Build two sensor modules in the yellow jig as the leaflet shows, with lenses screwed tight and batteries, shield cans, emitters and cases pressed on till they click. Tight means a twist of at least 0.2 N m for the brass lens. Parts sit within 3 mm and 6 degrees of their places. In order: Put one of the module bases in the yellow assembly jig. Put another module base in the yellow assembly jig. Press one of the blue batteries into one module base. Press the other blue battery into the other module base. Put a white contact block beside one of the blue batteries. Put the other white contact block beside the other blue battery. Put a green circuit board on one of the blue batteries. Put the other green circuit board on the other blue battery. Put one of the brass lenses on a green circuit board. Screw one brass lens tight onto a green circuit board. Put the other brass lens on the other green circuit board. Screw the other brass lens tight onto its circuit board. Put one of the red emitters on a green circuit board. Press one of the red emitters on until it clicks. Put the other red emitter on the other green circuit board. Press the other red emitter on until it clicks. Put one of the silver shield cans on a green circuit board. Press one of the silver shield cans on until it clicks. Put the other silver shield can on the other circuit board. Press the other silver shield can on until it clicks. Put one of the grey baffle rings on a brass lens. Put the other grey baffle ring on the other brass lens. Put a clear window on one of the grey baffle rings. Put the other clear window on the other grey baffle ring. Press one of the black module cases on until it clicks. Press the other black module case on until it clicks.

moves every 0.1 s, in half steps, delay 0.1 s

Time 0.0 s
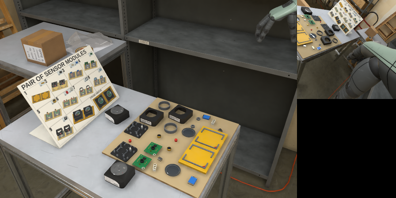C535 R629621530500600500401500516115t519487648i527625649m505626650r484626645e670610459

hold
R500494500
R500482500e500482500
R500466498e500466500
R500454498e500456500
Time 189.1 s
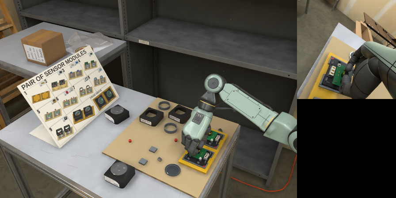C535 R538693441500600500433500426003t522539629i524570631m508553589r486548579e615647407

R500502500500504500500t501507497i501496496m500500498r500501498
R500500500500516500500t502511496i502493495m500500496r500500496
R500500502500532500500i502492495
R502500501500554500500t501511496i501490495m500500496r500500497
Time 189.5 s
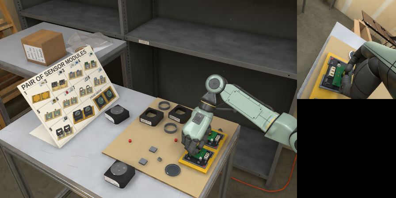C535 R537693441500600500429500430003t522539628i525568630m508553587r486549577e616647406

R502500500500570500500i501490495m500500496r500500497
R502500500500576500500m500500496r500500497
R502502501500578502500m500500496r500501497
R502502501502574501500m500500496r500501497
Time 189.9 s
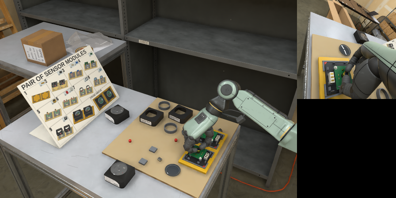C535 R538693441501600499404501471002t522539629i524569631m508553582r486548573e626650397

R504502499502568500500
R504502499502562500500m500501497r500501497
R502502500502558501500
R502502500502556501500
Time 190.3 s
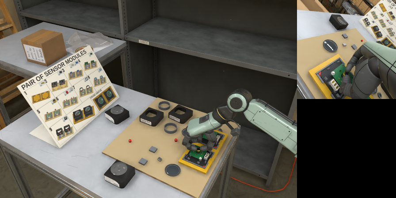C535 R538693442501600500403501524002t521540629i524569631m508553577r486550570e635652387

R501502498500556500500r500502498
R501502498500554500500
R502502500502554500500
R502502500502556500500
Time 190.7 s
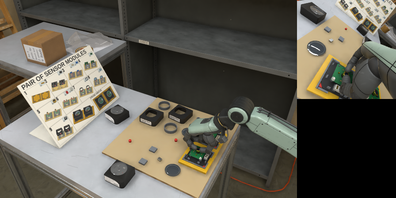C535 R538693442500600500421500562003t521540629i524569631m508554576r486552567e639652385

R501502498500558498500
R501502498500560498500
R501502498500562498500
R501502498500566498500
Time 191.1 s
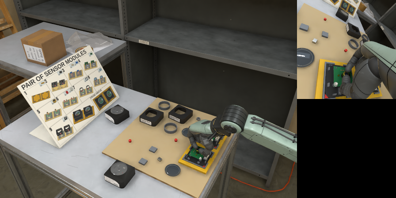C535 R539693441500600500456500590002t521540629i524569631m508554576r486552567e636652386

R501504498500572498500
R501504498500576498500
R501502496500576498500
R499502496500574498500
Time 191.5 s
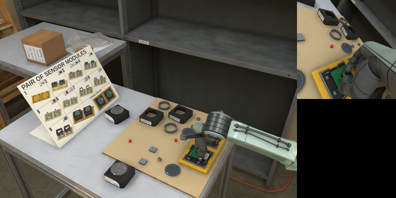C535 R539693441499600500509500600003t522540629i524569631m508554576r486552567e624651389

R500502498499560496500
R500502498499542496500
R500502498498522499500
R500502498498506499500
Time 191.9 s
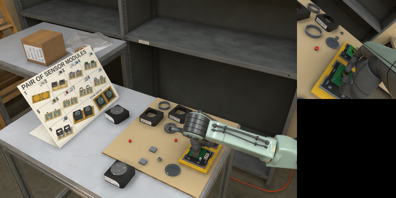C535 R539693441500600501552499585002t522540629i524569631m508554576r486552567e610648392

hold
hold
Rt501505498i501495498
R500502500500496500500t500499500i500499500
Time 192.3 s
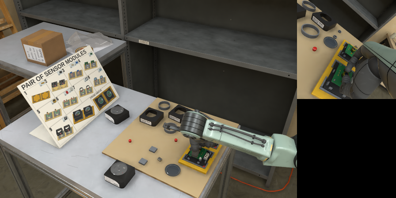C535 R539693441500600500555500584003t522540629i524569631m508554576r486552567e609648392

R500502500500482500500i500501500
R500502500500466500500t500499500
R500502502500446500500t500499500i500502500
R500502502500430500500t500498500
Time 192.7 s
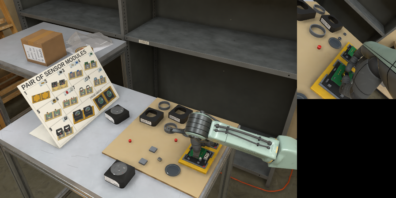C535 R539693441500600500538500592004t522538629i524570631m508554576r486552567e613649391

R500500502500422500500t500494501i499505500m500500501r500500501
R500500502500422502500t500495500i499506499m500499506r500498505
R499500502500426502500t500498500m500500507r500496508
R499498502500430502500t501502500m500500507r500497508
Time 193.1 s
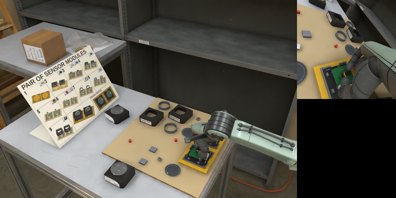C535 R539693441501600500481500598012t522533629i524576631m508553580r486551570e628651388

R499498502500434502500m499500507r500499506
R498500500500440502500m499499506r500500505
R498498500499442502500
R499500502499442502500
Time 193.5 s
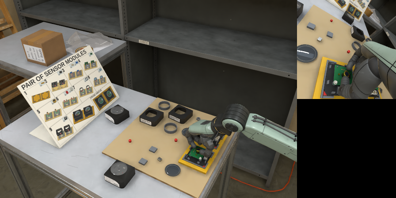C535 R539693441501600500437501578010t522536629i523577630m508552588r486548579e637652386

R499498502500444502500
R498498500500446502500
R498498500499444502500
R498500500498444500500
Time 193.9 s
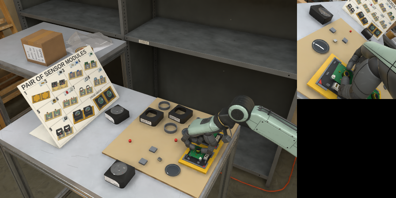C535 R538693441500600500408500539010t522536629i523577630m508552589r486548579e637652385

R498500500500444500500
R498500500500440500500
R498498500498436500500
R498500500498430500500
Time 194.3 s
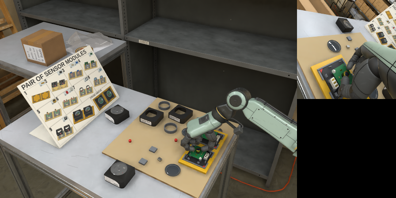C535 R538693441500600501400500499010t522536629i523577630m508552589r486548579e633651389

R498500499500424498500
R498500499500422498500
R498500499498424499500
R500500500498440499500
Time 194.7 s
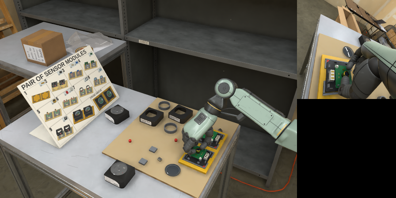C535 R538693441499600501417500445010t522536629i523577630m508552589r486548579e622650400

R500498500500458498500
R500498498500478498500
hold
hold
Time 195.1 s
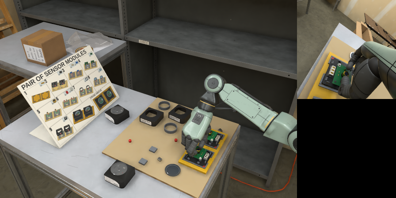C535 R537693441500600500434500424010t522536629i523577630m508552589r486548579e615647407

hold
Rt500503499i501497500
R500500500500502500500t500504499i501495500
Rt500504500
Ri500495500
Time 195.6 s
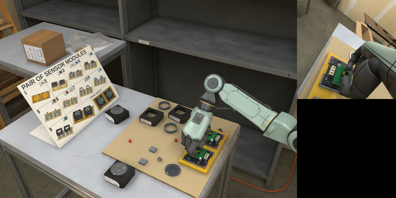C535 R537693441500600500434500425006t523538628i524575630m508552589r486548579e615647407

R500500500500502500500i500495500
Rt500496500i500495500
Ri501495500
R500502500500504500500t500503498i500498498r500500499
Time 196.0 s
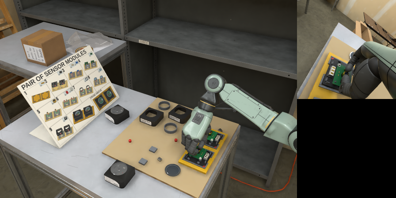C535 R537693441500600500433500426003t522539629i524569631m508552589r486548579e615647407

R500502502500518500500i500499498m500500497r500500498
R502500501500532500500t500506499i500499499r500500497
R502500500500552500500t500504499m500500496r500500497
R502500500500570500500i501496499r500501497
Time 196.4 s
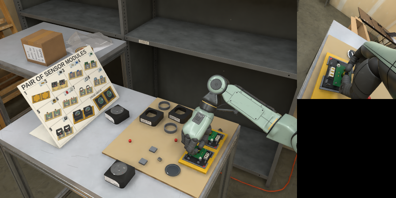C535 R537693441500600500424500435002t522539628i524569630m508552587r486549577e618648405

R502502500500576500500
R502502501502576500500m500500499
R502502501502572501500
R504504499500568502500t502504499i501495498m500500498r500500499
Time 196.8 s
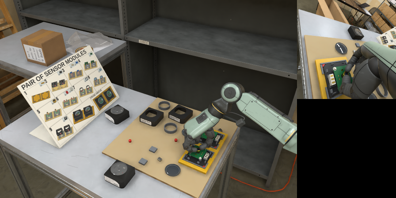C535 R538693441501600500401501486002t521539628i525569631m508552585r486550575e628651394

R504504499500564502500
R504504499502558500500t502506499i501494497m500500498r500500498
R501504498502556500500
R501504498502556500500t501507498i500493496m500501498r500501498
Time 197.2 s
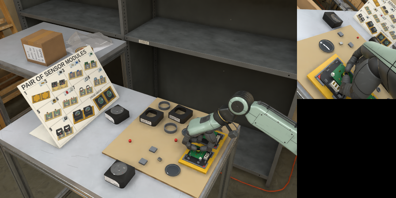C535 R538693442500600500406500534002t522540628i525569631m508552582r486550573e636652386

R503504497502554500500
R501504498500554500500t502508497i502491495m501500498r500501498
R502504500500556500500
R504504499500558498500t502509497i502490495m500500498r500500498
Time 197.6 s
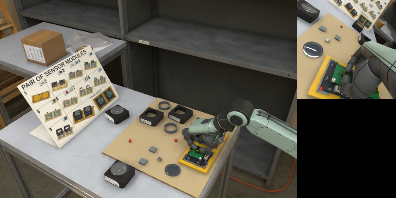C535 R539693442499600500428500570002t522540629i524569631m508553580r486551571e639652385

R501506498501560498500
R501506498501564498500t502510496i501489494m500501497r500501498
R501506498500566498500
R501506498500572498500
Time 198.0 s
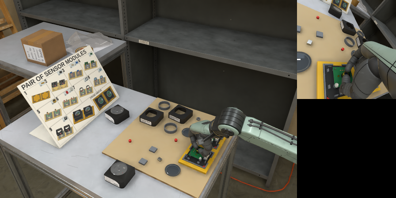C535 R539693441499600500467499595002t522540629i525569631m508553578r486551569e634651387

R501506496500576498500
R501506496499578496500
R501506496499576496500
R499506496499560496500
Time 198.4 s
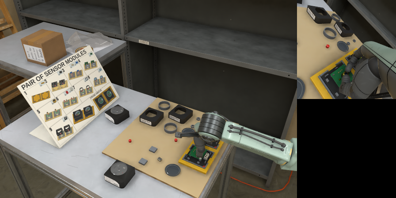C535 R539693441499600501531500595002t522540629i525569631m508554576r486552568e615649391

R500506498499540496500
R500506498498522499500
hold
hold
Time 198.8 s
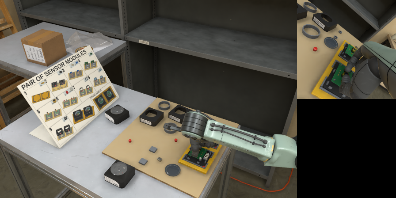C535 R539693441499600501554500584002t522540629i524569631m508554576r486552568e609648392

Rt501507497i501492496m500500499r500500499
R500506498500496498500t500503499i500497499m500500499r500500499
R500506500500482498500t500499500i500501500m500500501r500500501
R500506500500466498500m500500501r500500501
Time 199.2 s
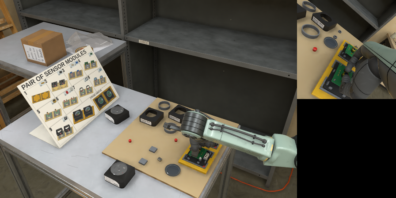C535 R539693441499600501554500584002t522540628i524569631m508554576r486552568e609648392

R500506500500444498500t500498500i500501500
R500504502500426500500i500501500
R502500501500420500500t500496500i500503500
R502500501500420500500t500494501i499508499m500499504r500499503
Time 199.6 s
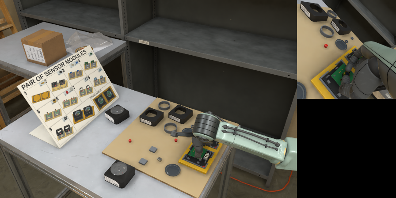C535 R539693441500600500510500600005t522538628i524571631m508554577r486552568e625651389

R500500500500424502500t500496500i499506499m500499507r500497507
R498500500500428502500t500500501m500500507r500497508
R498500500500432502500t500502500m500500507r500499506
R499500502500438502500t500502500i500499500m499500506r500500504
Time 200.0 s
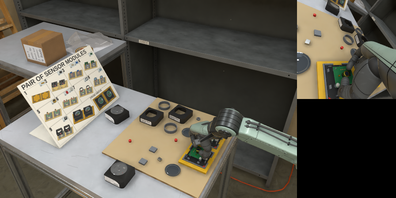C535 R539693441501600500461500592012t522534629i523577630m508553583r486549575e634652387

R499500502500442502500
R498500500500442500500m500500502r500500502
R498500500500444500500
R498500500500444502500
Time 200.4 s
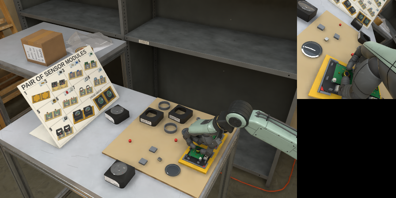C535 R539693441501600500424501565010t522536629i523577630m508553589r486549579e638652385

R498500500500444502500
R498498500500444500500
R498500500498442500500
R498500500498438500500
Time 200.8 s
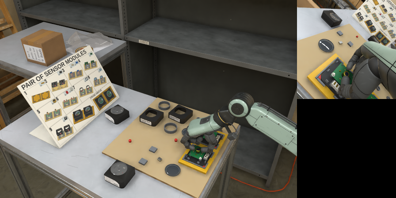C535 R538693441500600501404500527010t522536629i523577630m508553589r486549580e636652387

R498500500500434500500
R498500499500428498500
R498500499498424499500
R498500499498422499500
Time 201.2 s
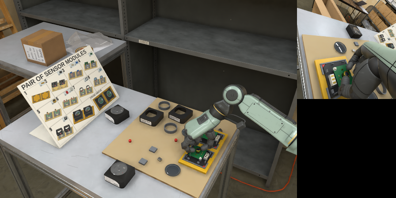C535 R538693441500600501403500476010t522536629i523576630m508553589r486549580e627651395

R500500500500420498500
R500500498500418498500
R499500496500420498500
R500498498499434496500
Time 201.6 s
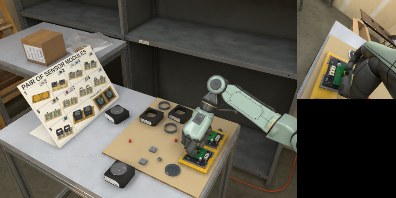C535 R537693441499600501435500424010t522536629i523576630m508553589r486549580e615647407

R500498498499452496500
R501498498500472498500
R502500500500490498500
hold
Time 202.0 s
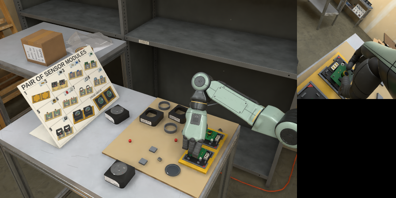C535 R537693441499600500468500405010t522536629i523576630m508553589r486549580e606643414

hold
hold
Rt500503500i500496500
R500500500500502500500t500504500
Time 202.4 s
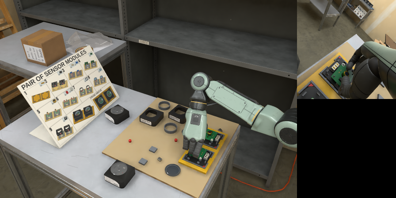C535 R537693441500600500469500405009t522536629i524576630m508553589r486549580e606643414

Ri501495500
Rt500503500i501495500
R500500500500502500500i501495500
Rt500498500i500499500
